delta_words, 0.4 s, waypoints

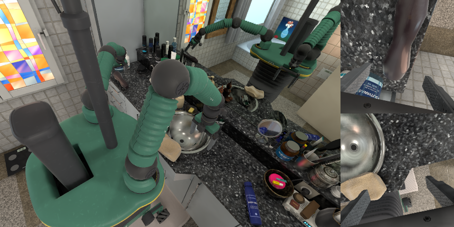R 215 681 492, 0 100 0, 63 0 -78, 110. L -380 820 1273, -28 88 38, -81 0 -59, 103. Base. Camera 1743, 6 72 69, 100 -9 0

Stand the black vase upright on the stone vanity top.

R right 0 L right 15 down 89 near 16 tipaway 5 tipleft 4 close 15
